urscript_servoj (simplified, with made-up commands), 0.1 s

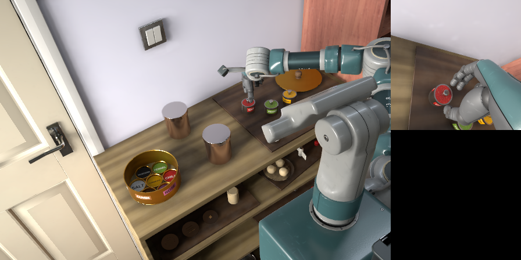R joints 107 49 -109 94 -115 72 -102, 639 -251 93, 0 1 -100, 88 -47 -1, 37, tips 15 21 124, 24 73 125, 6 73 125, -10 40 66, -21 39 60. Torso joints 570. Base. Camera -173 320 900, 67 -28 -69, -51 -85 -14
servoj([1.8723, 0.8625, -1.9077, 1.6367, -2.0133, 1.2646, -1.7841])
rq_move(155)
set_thumb([0.015, 0.021, 0.124])
set_index([0.024, 0.073, 0.125])
set_middle([0.006, 0.073, 0.125])
set_ring([-0.010, 0.040, 0.066])
set_little([-0.021, 0.039, 0.060])
set_torso([0.570])
set_base([0.000, 0.000, 0.0000])

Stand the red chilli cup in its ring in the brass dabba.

servoj([1.8839, 0.8390, -1.9375, 1.5921, -1.9993, 1.2307, -1.7951])
rq_move(154)
set_thumb([0.015, 0.020, 0.124])
set_index([0.023, 0.073, 0.125])
set_little([-0.021, 0.039, 0.059])
set_torso([0.569])
set_base([0.000, 0.000, -0.0001])
